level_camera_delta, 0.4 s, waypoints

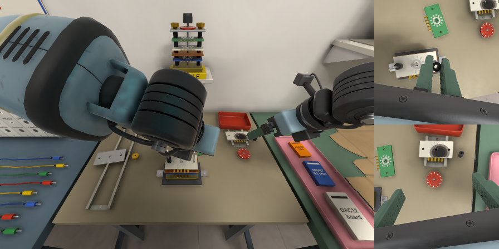R 241 284 276, -12 87 48, 96 -1 27, 108. L 18 275 219, 17 87 47, 94 -1 -34, 13. Base. Head 0 43. Camera 442, 0 68 73, 100 0 0

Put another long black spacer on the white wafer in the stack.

R501500499 L502508508500500500487 B500500500
